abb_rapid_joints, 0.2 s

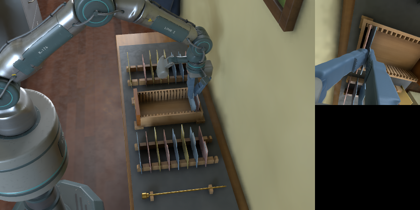R joints 2 48 78 0 55 -84, 685 -16 95, -1 0 -100, -99 13 1, 2. Torso joints 221. Base. Camera 305 -898 1041, 18 66 -73, 97 -26 1
MoveAbsJ [1.5,47.7,77.9,0.2,55.0,-84.1], vmax, fine, tool0;
g_MoveTo 1.5;
Set_torso [221.2];
Set_base [0.0,0.0,0.0];

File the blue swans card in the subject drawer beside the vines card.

MoveAbsJ [1.5,46.5,77.8,0.2,56.2,-84.1], vmax, fine, tool0;
g_MoveTo 4.5;
